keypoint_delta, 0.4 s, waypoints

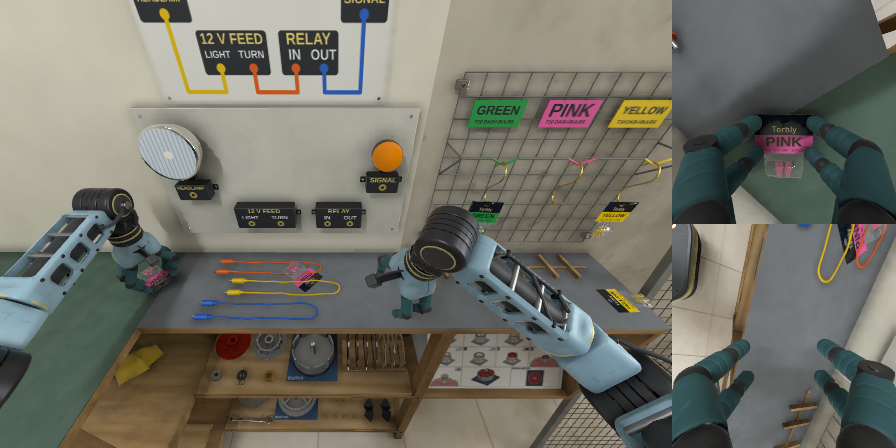R 124 428 339, -10 93 36, -30 -37 88, 66, tips 19 -41 131, 19 41 131, -19 41 131, -19 -41 131. L -442 493 430, 0 100 6, -56 5 -82, 44, tips 19 30 131, 19 -30 131, -19 -30 131, -19 30 131. Base. Head 0 37. Camera 516, 0 61 79, 100 0 0

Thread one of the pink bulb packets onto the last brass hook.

R500500499501501497499498505t500501500i500500500m500500500r500500500 L513461453503497581499480542t500491498i500513497m500513497r500486497 B500500500
